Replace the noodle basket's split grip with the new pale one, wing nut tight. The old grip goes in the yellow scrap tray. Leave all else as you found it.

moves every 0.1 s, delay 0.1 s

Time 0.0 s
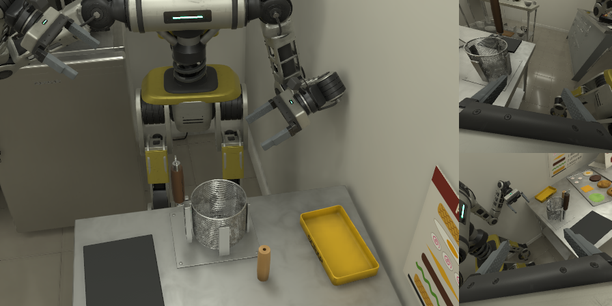C541 R419674527579559484477506403110e349700568 L514727529415545471471507595110e544744602

hold
R504499498502499499500 L498497494500498500500e504499498
R509498495506498497500 L495492486499495500500e511498494
R515496491509497496500 L493487475499493500500e510498485
R521494488512496494500 L491483467499490500500e502500474
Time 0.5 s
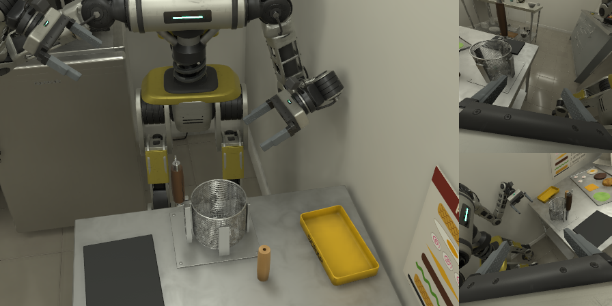C541 R423673525582557492480514403110e347694568 L512724523417544465465508593110e547743598

R522494487513496494500 L491483464499489500491
R517495488511497494500 L494486468499490500500
R514494490509498495500 L497488473500492500500
R515495491508498495500 L498489474500492500486
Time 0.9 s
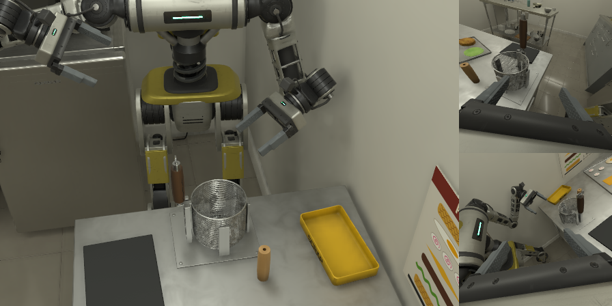C541 R431671520586551505487532406110e345683563 L509718509423544454452508587101e546743586

R518494488511497494500 L501488467500491500500
R523493485514496493500 L504487458501489499483
R527492483516495493500 L507485451502487499500
R528491483517495493500 L508484450503487499490
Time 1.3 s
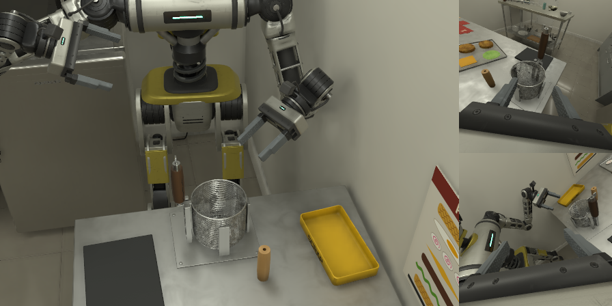C541 R440668514590540520496551414110e354690546 L511712491432546443439507579070e546740572

R528491484517495492500 L504482452504488499500
R529492483516496493487 L499479454506489498500
R534493481517496496500 L493476459507489498500
R541495480517496499482 L489476466507491498500
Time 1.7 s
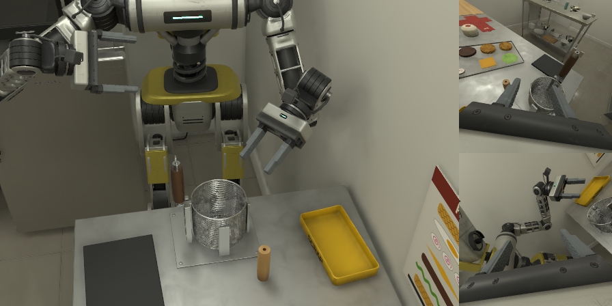C541 R454664506590525535507571430097e368694532 L511703472443553437427502568060e544730552

R547500482515497504500 L489480475505493498500
R550504483513498510481 L491485483504495498497
R549507485511499514500 L494491491502497499497
R546510487508499516488
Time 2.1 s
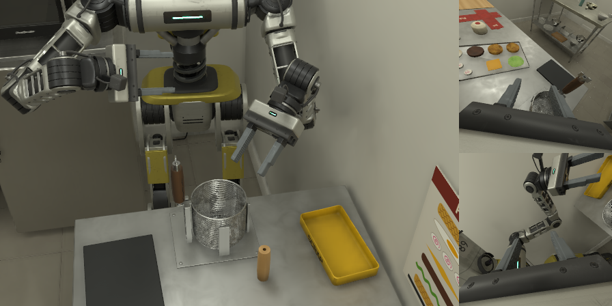C541 R475665499585528544500585447060e386689519 L507696463450558436422500562057e541722542

R539512487506501518500 L500499500
R530512487503503519496
R519513486501505518500
R508514486499506518500
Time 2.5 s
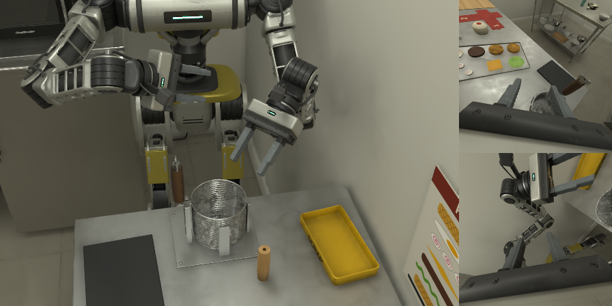C541 R488671494576548544475584452044e400679512 L507696463450558436421500562057e541722542

R499514487497507518500
R493514488496507517500
R491514488495508517500
R489514487495508517500
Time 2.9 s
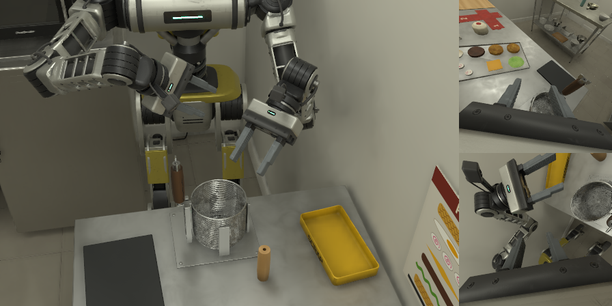C541 R487677488565568533449572452044e401671512 L507696463450558436421500562057e541722542

R489513487495507517500
R489513488495507517500
R489513488495508517500
R488513488495508517500
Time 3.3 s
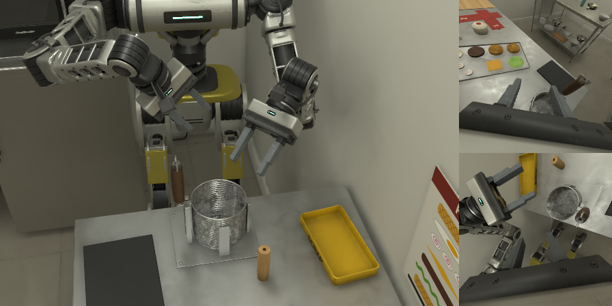C541 R482683483548585521428552455044e403665512 L507696463450558436421500562057e541722542

R488513488495507517500
R488512488495507517500
R489512488495507517500
R488512489495508518500
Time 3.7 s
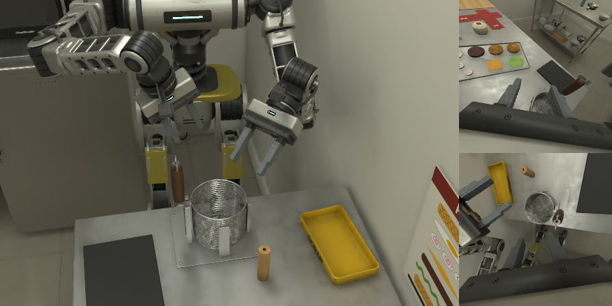C541 R477688478527596510413529460044e407659512 L507696463450558436421500562057e541722542

R488511489495508517500
R489510489495507516500
R491508491496505513500
R493506494497503509500
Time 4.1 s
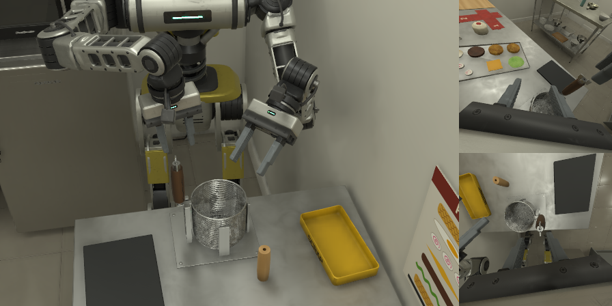C541 R472692473505600502405505468044e412656512 L507696463450558436421500562057e541722542

R495503497498502505500
R499501499
hold
hold
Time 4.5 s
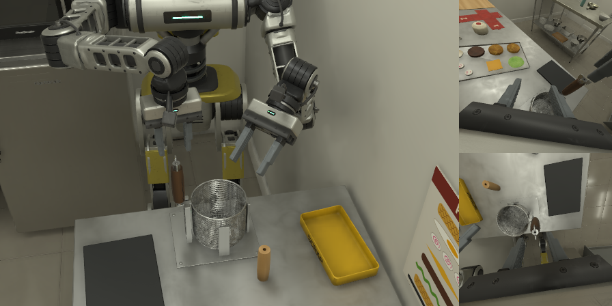C541 R471693472500600500405500470044e413656512 L507696463450558436421500562057e541722542

R500500500
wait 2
R500505500501504500500
R501510500501507500500
R501516500500508500500
R500519500500508500500
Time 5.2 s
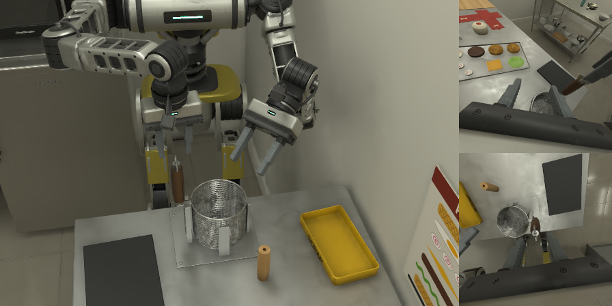C541 R471696472500600500403500476044e413657512 L507696463450558436421500562057e541722542

R500519500
R500516500500502500500
R500509500
hold
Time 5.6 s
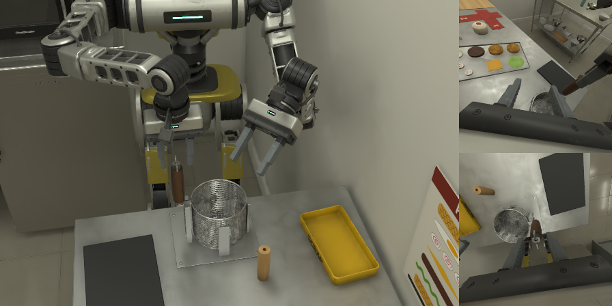C541 R471704472500600501401500483044e412661511 L507696463450558436421500562057e541722542

R500500500
R500500500500499500460
R500500500500500500460
R500500500500500500471
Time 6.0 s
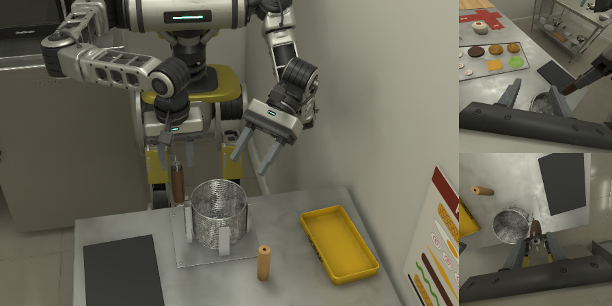C541 R471704472500600500402500482016e412661511 L507696463450558436421500562057e541722542

hold
hold
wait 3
R500500500500475500500
R500500500500450500500
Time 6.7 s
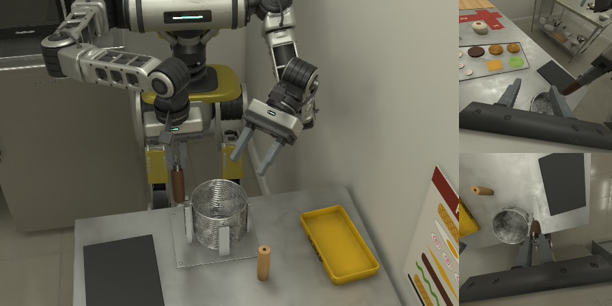C541 R471704472500600500402500478015e412661511 L507696463450558436421500562057e541722542

R500500500500441500500
R500500500500440500500
R500500500500440500500
R500500500500440500500
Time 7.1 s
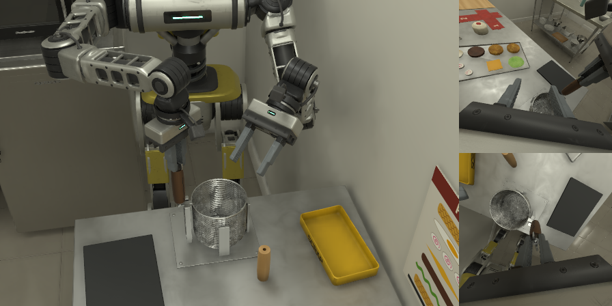C541 R471704472500600500455500411015e412661511 L507696463450558436421500562057e541722542

R500500500500440500500
R500500500500440500500
R500500500500440500500
R500500500500440500500
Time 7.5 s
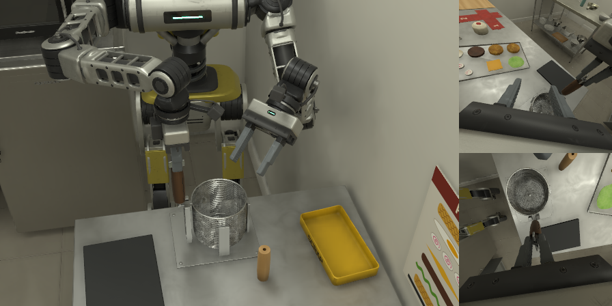C541 R471704472500600499541500409015e412662511 L507696463450558436421500562057e541722542

R500500500500440500500
R500500500501440500500
R500499500501440500500
R500499500500440500500
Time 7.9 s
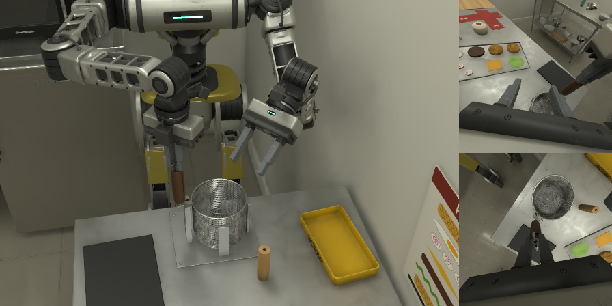C541 R471704472500600500597500475015e412662511 L507696463450558436421500562057e541722542

R500499500500440500500
R500499500500441500500
R500500500500449500500
R500500500500460500529
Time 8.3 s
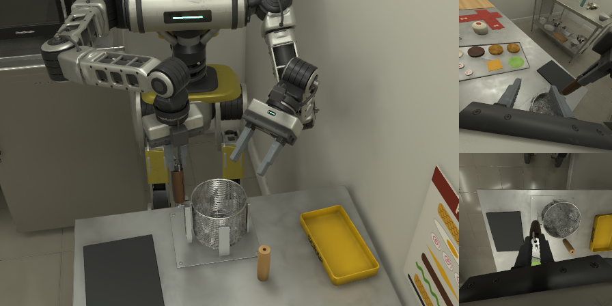C541 R471704472500600500581500558015e412663511 L507696463450558436421500562057e541722542

R500500500500477500500
R500500500500491500500
hold
R500500500500505500500
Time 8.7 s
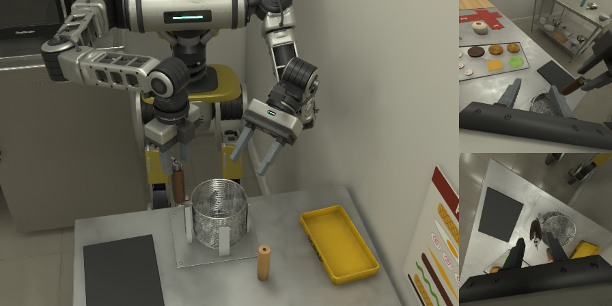C541 R471704472500600500561500580044e412663511 L507696463450558436421500562057e541722542

R500500500500526500500
R500500500500547500500
R500500500500557500500
R500500500500560500500
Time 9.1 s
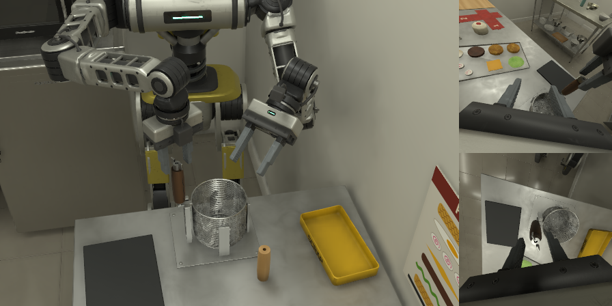C541 R471704472500600500590500543044e412663511 L507696463450558436421500562057e541722542

R500500500500560500500
R500499500500560500500
R500499500500560500500
R500500500500560499500
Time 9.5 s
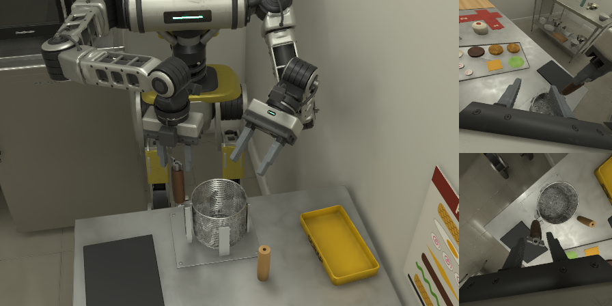C541 R471703472500600500590500456044e412662511 L507696463450558436421500562057e541722542

R500501500500560499500
R500501500500560500500
R500500500500560500500
R500499500500560500500
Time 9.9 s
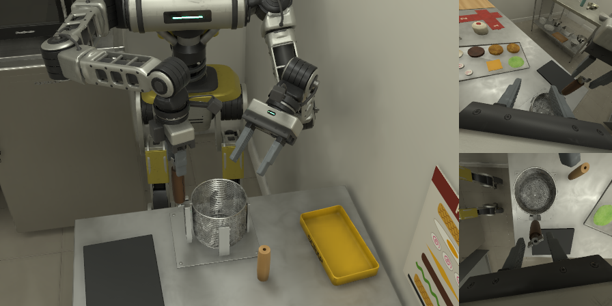C541 R471704472500600500522500402044e412662511 L507696463450558436421500562057e541722542

R499500500500560500500
R500500500500560500500
R500500500500560500500
R500500500500560500500
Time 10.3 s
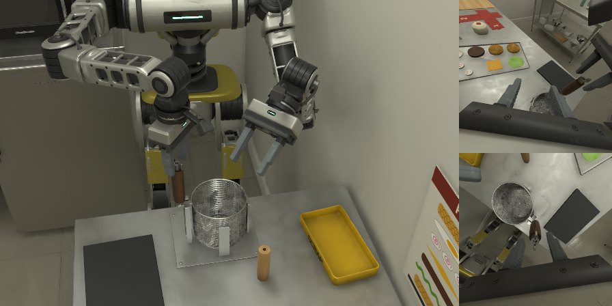C541 R471704472500600500437500422044e412661511 L507696463450558436421500562057e541722542

R500500500500560500500
R500500500500560500500
R500500500500560500500
R500500500500560500500
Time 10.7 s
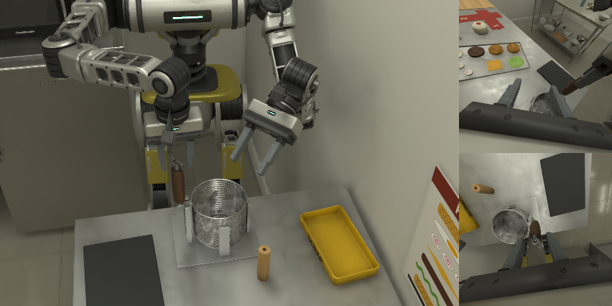C541 R471704472499600500400499501044e412661511 L507696463450558436421500562057e541722542

R500500500500560500500
R500500500500560500500
R500500500500560500500
R500500500500560500500
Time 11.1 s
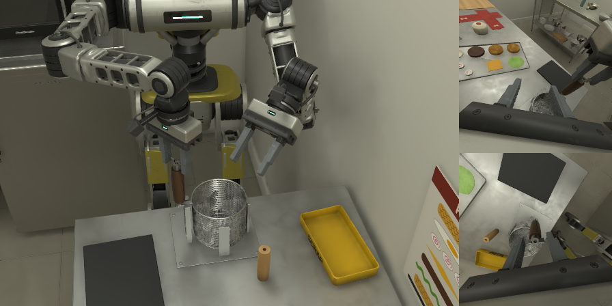C541 R471704472500600500438500579044e412660511 L507696463450558436421500562057e541722542

R500500500500560500500
R500500500500556500500
R500500500500540500500
R500500500500523500500
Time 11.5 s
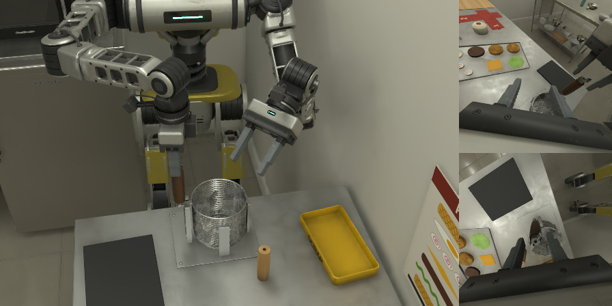C541 R471704472500600500517500599044e412660511 L507696463450558436421500562057e541722542

R501500501500514500500e499491502
R501500501500512500500e501469507
R500499500500509500500e502467508
R499499499
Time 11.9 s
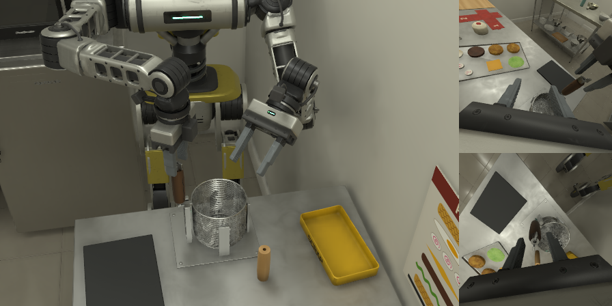C541 R471704472500600500539500592044e412650514 L507696463450558436421500562057e541722542

hold
hold
R500500500500500500460
R500500500500500500460
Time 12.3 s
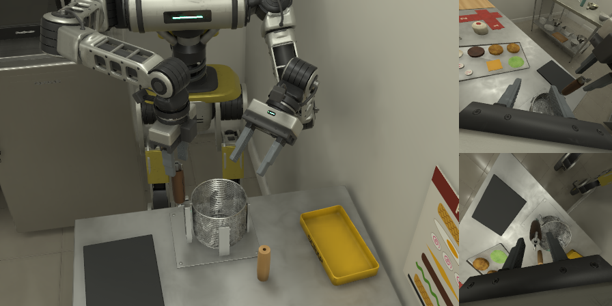C541 R471704472500600500540500592044e412650514 L507696463450558436421500562057e541722542

R500500500500500500460
hold
R500500500500500500468
hold
R500500500500499500500
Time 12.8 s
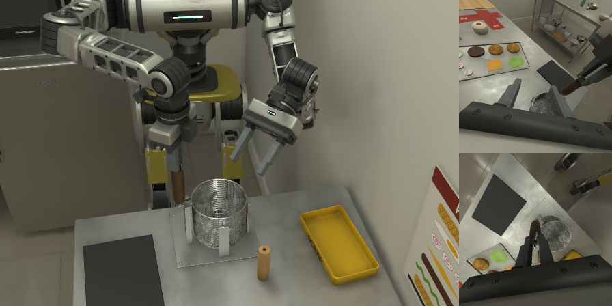C541 R471704472500600500540500592014e412650514 L507696463450558436421500562057e541722542

R500499500500482500500
R500499500500458500500
R499499500500444500500
R499500500500441500500
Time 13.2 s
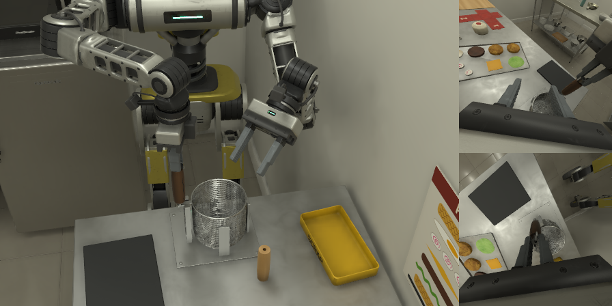C541 R471704472500600500490500599014e412652513 L507696463450558436421500562057e541722542

R500500501500440500500
R500500501500440500500
R500500501500440500500
R500500500500440500500
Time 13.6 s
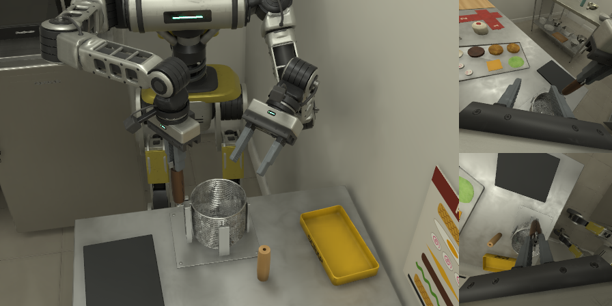C541 R471704472500600500416500554014e412654513 L507696463450558436421500562057e541722542

R500500500500440500500
R500499500500440500500
R500499500500440500500
R500500500500440500500
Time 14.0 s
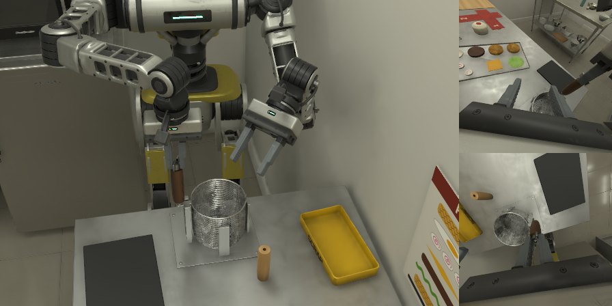C541 R471704472500600500405500468014e412656512 L507696463450558436421500562057e541722542

R500500500500440500500
R500500501500440500500
R501500500500440500500
R501500500500440500500
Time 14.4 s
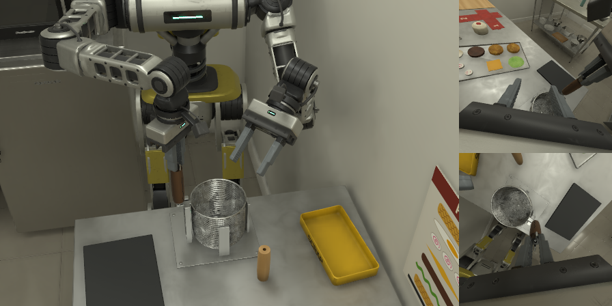C541 R471703472500600500466500406014e412657512 L507696463450558436421500562057e541722542

R500500500500440500500
R500500500500440500500
R500500500500440500500
R500500500500440500500
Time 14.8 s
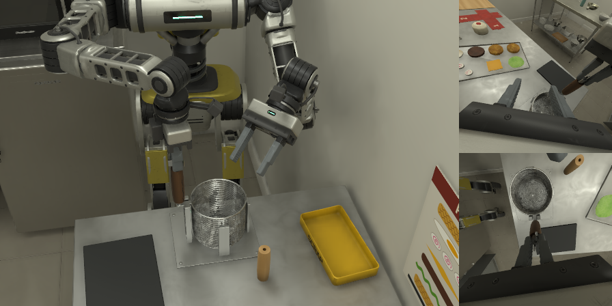C541 R471703472500600499552500415014e412659512 L507696463450558436421500562057e541722542

R500499500500440500500
R501499500500440500500
R501499500500440500500
R500500500500440500500
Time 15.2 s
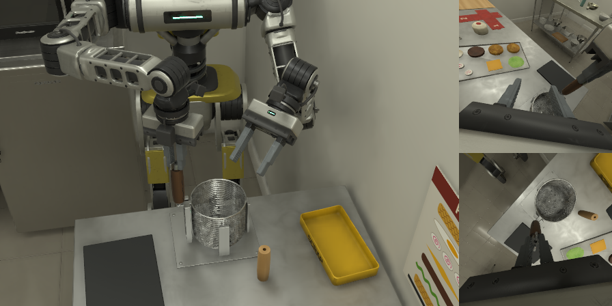C541 R471703472500600500599500487014e412660511 L507696463450558436421500562057e541722542

R500500500500440500500
R500500500500440500500
R500499500500449500500
R500499500500463500530
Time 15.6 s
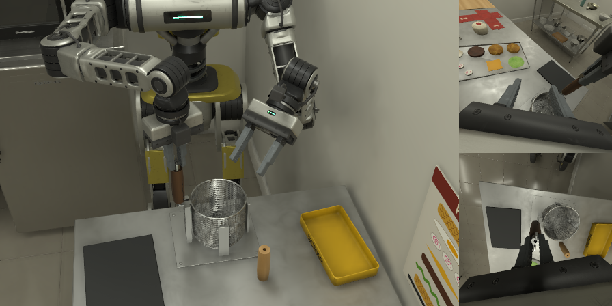C541 R471703472500600500575500566014e412661511 L507696463450558436421500562057e541722542

R500499500500478500500
R500500500
hold
hold
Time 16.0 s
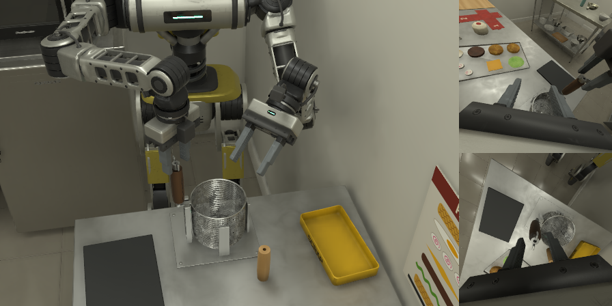C541 R471703472500600500561500579044e412661511 L507696463450558436421500562057e541722542

R500500500500518500500
R500500500500542500500e499496501
R500500500500556500500
R500500500500560500500
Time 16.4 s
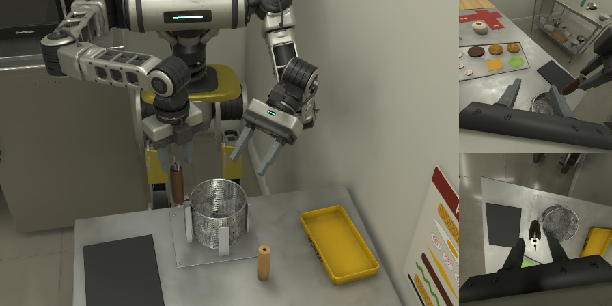C541 R471703472500600500592500539044e412660511 L507696463450558436421500562057e541722542

R500500500500560499500
R500500500500560499500
R500500500500560500500
R500501500500560500500
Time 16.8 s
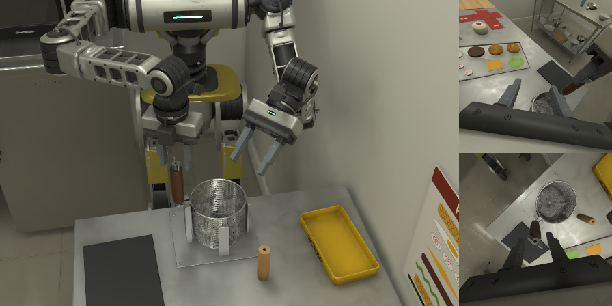C541 R471703472500600500588500452044e412659512 L507696463450558436421500562057e541722542

R500500500500560500500
R500500500500560500500
R500500501500560500500e500494501
R500500500500560499500
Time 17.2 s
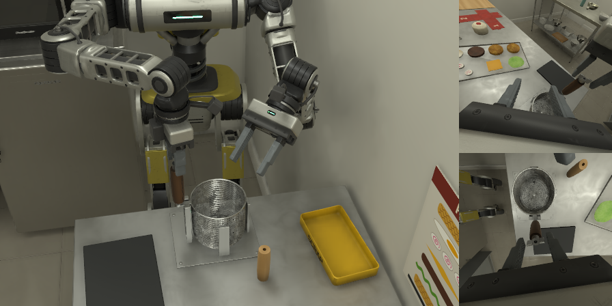C541 R471703472500600500517500401044e412658512 L507696463450558436421500562057e541722542

R500500500500560500500
R500501500500560500500
R500500500500559500500
R500499500500560500500
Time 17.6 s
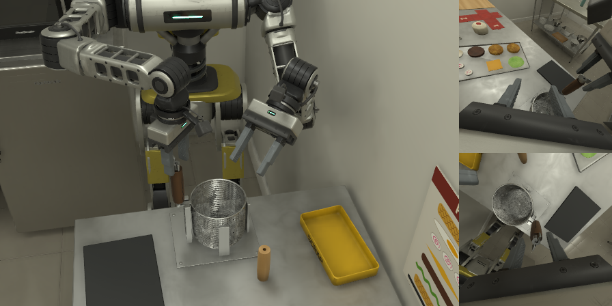C541 R471704472500600500434500425044e412656512 L507696463450558436421500562057e541722542

R500500500500560500500
R500500500500560500500
R499500500500560500500
R500500500500560500500
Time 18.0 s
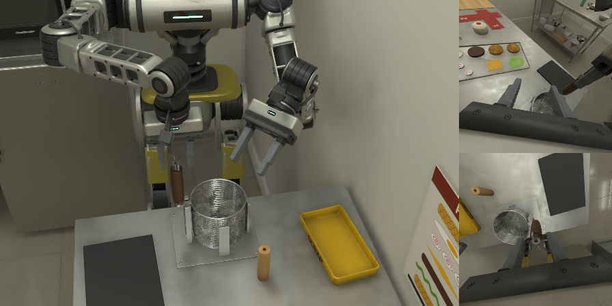C541 R471703472500600500400500505044e412655512 L507696463450558436421500562057e541722542

R500500500500560500500
R500500500500560500500e501492502
R500500500500560500500
R500500500500560500500
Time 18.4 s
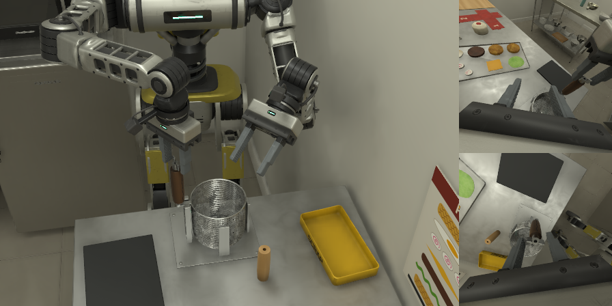C541 R471704472500600500442500581044e412652513 L507696463450558436421500562057e541722542

R500500500500560500500
R500500500500559500500
R500500500500550500500
R501500500500537500500
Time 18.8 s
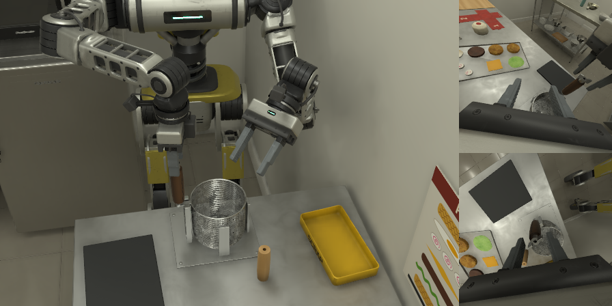C541 R471704472500600500522500598044e412650514 L507696463450558436421500562057e541722542

R500500500500521500500
R500500500500508500500
hold
hold
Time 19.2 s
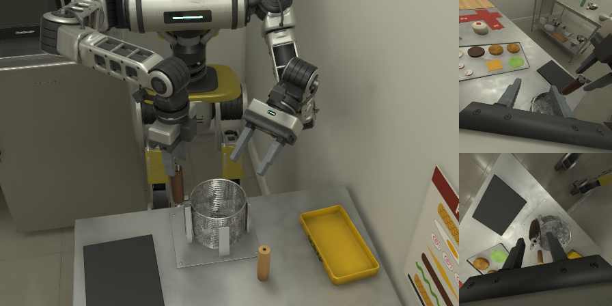C541 R471704472500600500540500592044e412650514 L507696463450558436421500562057e541722542

R500500500500500500460
R500500500500500500460
R500500500500500500461
hold
R500501501500492500500
